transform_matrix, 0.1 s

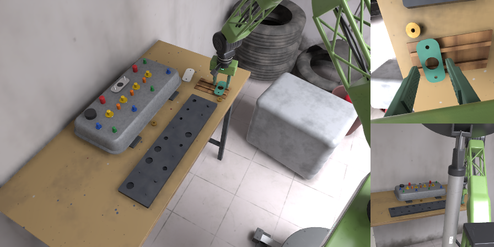R 852 -143 34, 0 0 -100, 92 39 0, 50. Camera 302 666 933, 44 -46 -77, -72 -70 0
matrix: -0.391 0.920 0.002 0.852 0.920 0.391 0.002 -0.143 0.001 0.002 -1.000 0.034; gripper: 0.050

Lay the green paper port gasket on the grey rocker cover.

matrix: -0.391 0.920 0.002 0.852 0.920 0.391 0.002 -0.143 0.001 0.003 -1.000 0.020
